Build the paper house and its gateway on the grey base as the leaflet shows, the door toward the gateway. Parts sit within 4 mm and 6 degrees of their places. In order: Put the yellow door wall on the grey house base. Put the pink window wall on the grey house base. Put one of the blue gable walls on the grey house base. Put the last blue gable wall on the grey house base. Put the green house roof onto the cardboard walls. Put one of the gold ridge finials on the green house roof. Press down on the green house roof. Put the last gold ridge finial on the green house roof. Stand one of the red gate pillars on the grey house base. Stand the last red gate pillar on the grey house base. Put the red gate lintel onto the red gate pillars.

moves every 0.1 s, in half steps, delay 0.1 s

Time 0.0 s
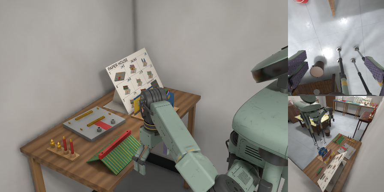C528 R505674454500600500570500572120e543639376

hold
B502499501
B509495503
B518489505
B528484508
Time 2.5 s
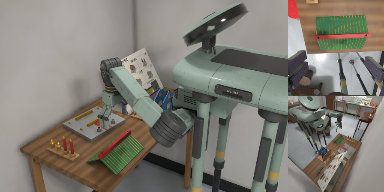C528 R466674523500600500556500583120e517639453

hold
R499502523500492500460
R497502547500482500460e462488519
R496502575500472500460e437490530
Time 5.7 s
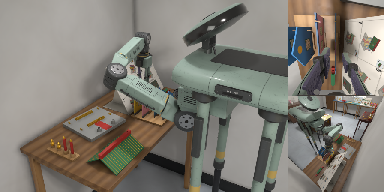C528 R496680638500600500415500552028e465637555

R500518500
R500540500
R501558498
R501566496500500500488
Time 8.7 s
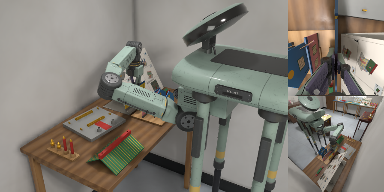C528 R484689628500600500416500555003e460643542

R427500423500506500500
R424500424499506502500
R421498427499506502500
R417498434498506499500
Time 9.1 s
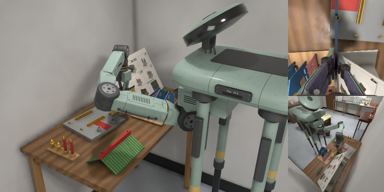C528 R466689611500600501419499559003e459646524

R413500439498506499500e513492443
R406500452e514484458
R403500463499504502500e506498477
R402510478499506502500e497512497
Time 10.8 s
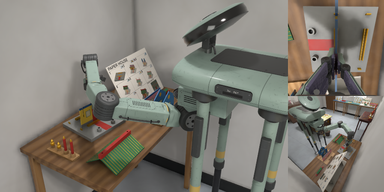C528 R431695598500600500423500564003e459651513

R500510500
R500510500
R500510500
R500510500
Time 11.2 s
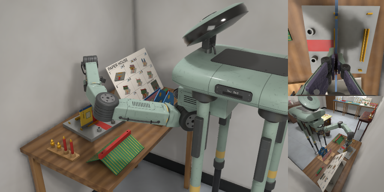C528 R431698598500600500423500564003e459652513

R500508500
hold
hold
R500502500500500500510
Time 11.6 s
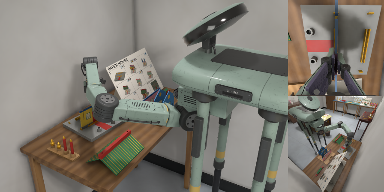C528 R431699598500600500423500564003e459653513

R500502500500500500503
hold
hold
hold
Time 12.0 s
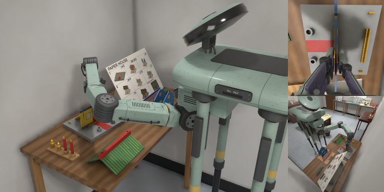C528 R431699598500600500423500564008e459653513

hold
hold
hold
hold
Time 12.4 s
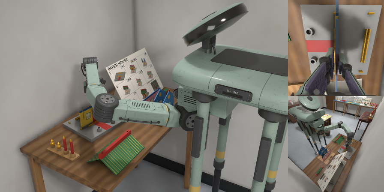C528 R431699598500600500423500564008e459653513

R500480500
R500458500
R502442501
R506440502500500500520
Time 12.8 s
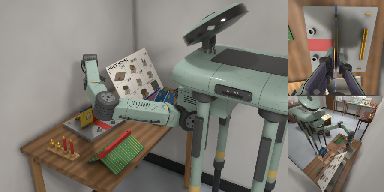C528 R431694597500600500423500564008e459651513

R527444513
R557450525500498500500
R583466536500496500500
R596484540500494500500
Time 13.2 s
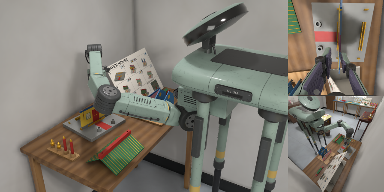C528 R439683601499600500423499563025e460645516

R602494547501494498500
R602496547499494497500
R605496546501494498500
R605496546501494498500
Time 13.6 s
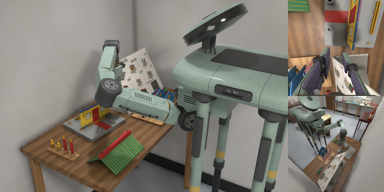C528 R460681610500600500420500560028e461640521

R605496546501494498500
R602496547500494500500
R603496545
R603496545501496498500e501504572
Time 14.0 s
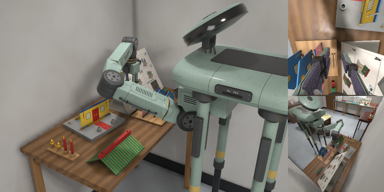C528 R482680620499600500417499556028e463635531

R601496544501494498500e502510577
R592498541501494498500
R578496532501496498500
R556498523e508502545
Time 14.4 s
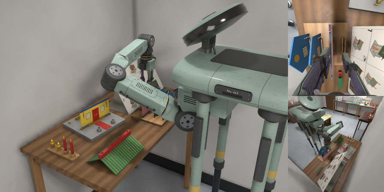C528 R502679628500600500415500553028e464634546

R525500513501498498500e500512525
hold
hold
hold
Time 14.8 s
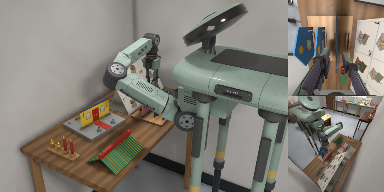C528 R507679631500600500415500552028e465635552

R500520500
R500540500
R499560502
R499566502501500503488
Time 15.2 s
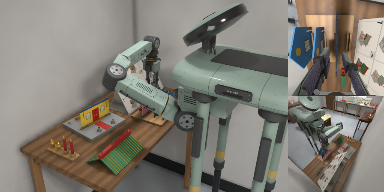C528 R507685631500600500415500552028e465636552

R499564502
R500556500
R500544500
R500536500
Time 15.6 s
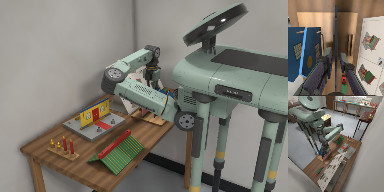C528 R507697631499600500415499552016e463641553

R500522500
hold
hold
R500498500500500500484
hold
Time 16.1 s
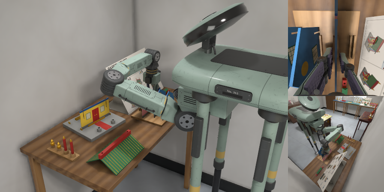C528 R507701631499600501415499552016e462643553

hold
hold
hold
hold
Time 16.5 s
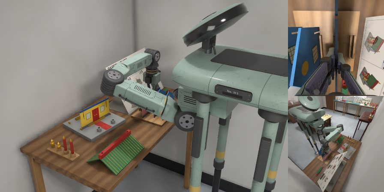C528 R507701631499600500415499552003e462643553

hold
hold
hold
hold
R500482500
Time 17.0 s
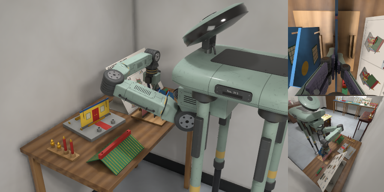C528 R507701631499600500415499552003e462643553

R500464500
R494450498
R481446494500502500500
R451444488
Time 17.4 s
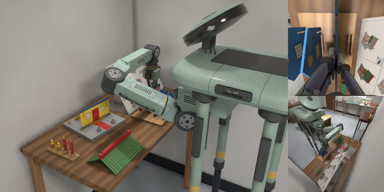C528 R507693631499600501415499552003e463641552

R423448478498504499500
R405454468498504499500
R403464463500504500500
R402466459500504500500
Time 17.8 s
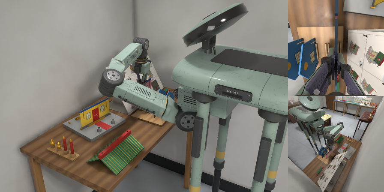C528 R491683626500600500416500555003e462639543

R401464456499504502500
R401464454499504502500
R403466457499504502500
R400466458498504499500
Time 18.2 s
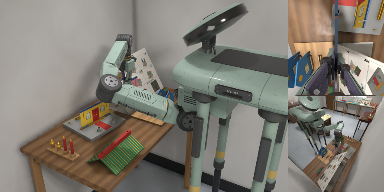C528 R473676618500600501418500557003e461640532

R399466462498506499500
R399470466
R395476473499504502500
R392484483499504502500e507480504
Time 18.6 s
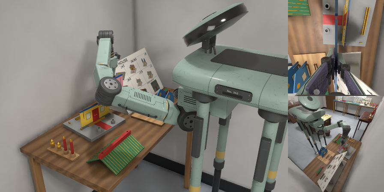C528 R452669610501600500420501560003e461641526

R388494494499506502500e508476520
R391508506e500494538
R396526516501504504500
R408552524499504504500
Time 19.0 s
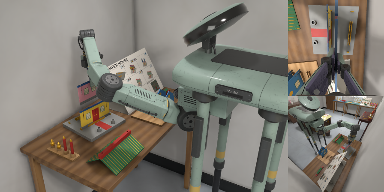C528 R427668608502600500422501562003e461639530

R425574528
R452592524501502503500
R471598518501502503500
R486580510
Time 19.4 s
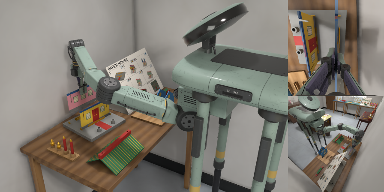C528 R413684613501600500423501564003e459646539

R496558505
R499530502
hold
hold
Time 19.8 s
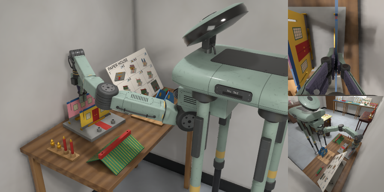C528 R412694614500600500423500564003e457652538

hold
R502502501
R502504501
R500506500
R500508500
R500510500
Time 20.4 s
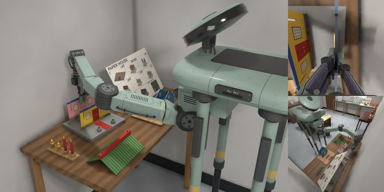C528 R412695614500600500423500564003e457653537

R500510500
R500510500
R500510500
R500512500
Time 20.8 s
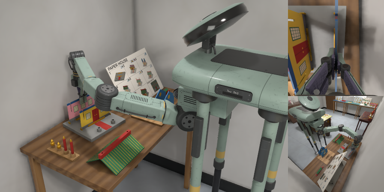C528 R412697614500600500423500564003e456653537

R500510500
hold
R500502500
hold
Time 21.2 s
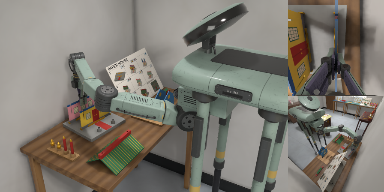C528 R412699614500600500423500564003e456654537

hold
R500502500500500500510
R500502500500500500503
hold
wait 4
